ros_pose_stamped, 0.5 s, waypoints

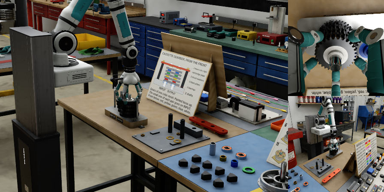R 394 -65 113, 0 0 -100, 84 54 0, 78, tips 0 -48 146, 45 -15 146, 27 38 146, -28 38 146, -45 -15 146. Base. Camera -803 -1834 817, 56 77 -31, 81 -59 2
pose: {position: {x: 0.3942, y: -0.0650, z: 0.1130}, orientation: {x: -0.479, y: -0.878, z: 0.002, w: 0.001}}
gripper: {position: 0.0784}
thumb: {thumb_x: 0.0000, thumb_y: -0.0479, thumb_z: 0.1460}
index: {index_x: 0.0447, index_y: -0.0145, index_z: 0.1462}
middle: {middle_x: 0.0275, middle_y: 0.0380, middle_z: 0.1462}
ring: {ring_x: -0.0277, ring_y: 0.0377, ring_z: 0.1460}
little: {little_x: -0.0451, little_y: -0.0147, little_z: 0.1460}
base: {forward: 0.0000, left: 0.0000, turn_left: 0.000}

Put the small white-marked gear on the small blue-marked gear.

pose: {position: {x: 0.3952, y: -0.0644, z: 0.1388}, orientation: {x: -0.479, y: -0.878, z: 0.002, w: 0.000}}
gripper: {position: 0.0629}
thumb: {thumb_x: 0.0000, thumb_y: -0.0391, thumb_z: 0.1445}
index: {index_x: 0.0339, index_y: -0.0111, index_z: 0.1434}
middle: {middle_x: 0.0210, middle_y: 0.0288, middle_z: 0.1434}
ring: {ring_x: -0.0214, ring_y: 0.0290, ring_z: 0.1437}
little: {little_x: -0.0338, little_y: -0.0109, little_z: 0.1437}
